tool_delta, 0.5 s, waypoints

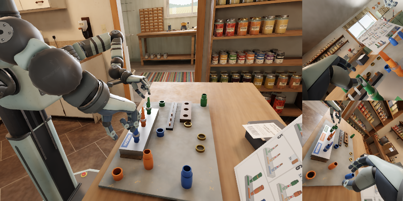R -86 241 323, -1 100 2, 74 0 67, 31, tips 12 18 104, 20 61 105, 5 62 105, -9 34 55. L -48 318 694, 46 80 -38, -74 59 33, 13, tips 12 -21 105, 13 -57 106, 5 -36 62, -8 -34 55. Base. Camera 460, -3 45 89, 100 8 0

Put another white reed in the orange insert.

R500500500500500500501t500500500i500499500m500500500r500500500 L496499519500500500499t500499499i500500500m500500500r500500500 B500500500
